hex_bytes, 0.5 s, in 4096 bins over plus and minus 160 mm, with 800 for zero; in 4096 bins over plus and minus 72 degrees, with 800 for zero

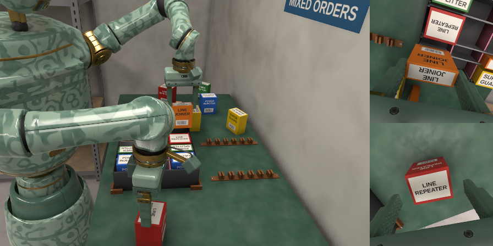R -51 439 414, 0 100 0, -11 0 -99, 92. L 10 374 776, 1 100 1, -99 1 -16, 69. Base. Camera 558, 2 49 87, 100 -5 0

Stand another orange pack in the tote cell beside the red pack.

8008008008008008002A38498488257FE7F68246B5800800800
